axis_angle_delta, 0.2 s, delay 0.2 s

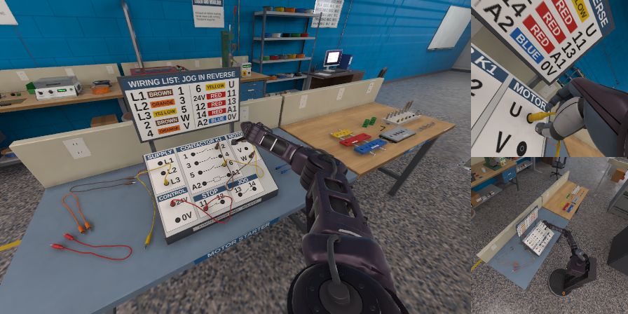R 611 -586 219, 39 -36 -85, 72 -45 53, 14, tips 13 20 105, 13 55 105, 5 36 63, -8 34 55, -18 33 50. Base. Head -43 35. Camera 115 -64 608, 60 -56 -58, -69 -73 0

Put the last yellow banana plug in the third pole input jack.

position: -0.8 0.8 1.0; rotation: -0.36 0.33 0.87 0.5; gripper: 1.5; thumb: 0.0 0.0 0.0; index: -0.1 0.3 0.1; middle: 0.1 0.0 0.0; little: 0.0 0.0 0.0
base: 0.0 0.0 0.0
head: 0.2 0.1
